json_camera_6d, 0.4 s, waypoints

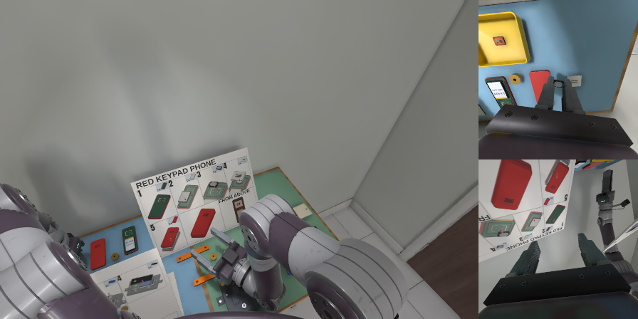R -101 246 674, -81 -41 43, -59 55 -59, 75. L -537 343 757, -1 73 69, -99 11 -13, 19. Base. Camera 831, 0 -72 -69
{"right": {"position": [-0.101, 0.246, 0.674], "rotation": [-0.007, 0.729, 0.684, -0.588, 0.550, -0.593], "gripper": 0.075}, "left": {"position": [-0.537, 0.343, 0.757], "rotation": [0.168, 0.680, -0.714, -0.986, 0.108, -0.129], "gripper": 0.019}, "base": [0.000, 0.000, 0.000]}

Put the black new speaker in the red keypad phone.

{"right": {"position": [-0.101, 0.246, 0.674], "rotation": [-0.007, 0.729, 0.684, -0.588, 0.551, -0.593], "gripper": 0.075}, "left": {"position": [-0.462, 0.275, 0.826], "rotation": [0.368, 0.646, -0.669, -0.930, 0.252, -0.268], "gripper": 0.017}, "base": [0.000, 0.000, 0.000]}
